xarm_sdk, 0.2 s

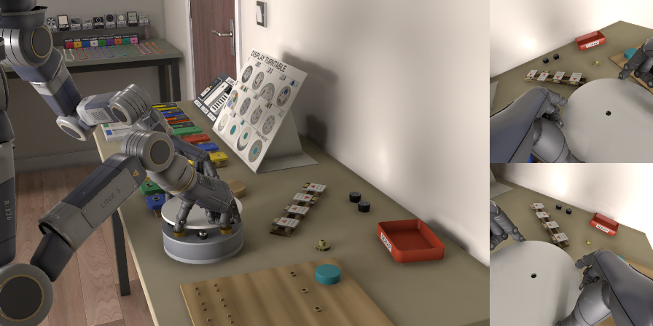R 432 -59 84, -4 33 -94, 100 9 -1, 72, tips 15 -13 123, 15 104 124, 6 44 75, -10 40 66, -22 40 59. L 419 70 85, 4 -33 -94, -99 -11 0, 72, tips 13 12 122, 15 -106 124, 6 -44 75, -10 -41 66, -21 -40 59. Base. Camera 344 -1062 596, 15 92 -36, 99 -17 -2
right.set_servo_cartesian([432.1, -58.5, 84.3, -179.7, -19.6, 95.3])
right.set_gripper_position(636)
right.move_thumb(14.8, -13.1, 122.6)
right.move_index(15.3, 103.6, 124.2)
right.move_middle(6.0, 43.8, 74.6)
right.move_ring(-9.8, 40.5, 66.0)
right.move_little(-21.5, 39.6, 59.0)
left.set_servo_cartesian([419.1, 70.4, 85.0, -179.9, -19.7, -84.0])
left.set_gripper_position(639)
left.move_thumb(13.3, 12.3, 122.0)
left.move_index(14.8, -105.7, 123.6)
left.move_middle(6.2, -43.8, 74.5)
left.move_ring(-9.9, -40.8, 66.3)
left.move_little(-21.1, -39.6, 59.2)
base.move(0.0, 0.0, 0.0)

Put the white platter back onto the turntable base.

right.set_servo_cartesian([430.9, -54.1, 79.1, -179.8, -20.1, 95.9])
right.set_gripper_position(503)
right.move_thumb(20.8, -0.9, 125.7)
right.move_index(18.1, 91.4, 127.3)
right.move_middle(6.0, 43.4, 74.9)
right.move_ring(-9.8, 40.3, 65.8)
right.move_little(-21.4, 39.6, 58.6)
left.set_servo_cartesian([418.0, 67.4, 79.8, -180.0, -20.1, -84.4])
left.set_gripper_position(503)
left.move_thumb(19.2, 8.4, 123.0)
left.move_index(17.8, -99.4, 126.4)
left.move_middle(6.7, -43.7, 74.3)
left.move_ring(-9.9, -40.7, 65.7)
left.move_little(-20.9, -39.6, 59.3)
base.move(0.0, -0.1, 0.0)
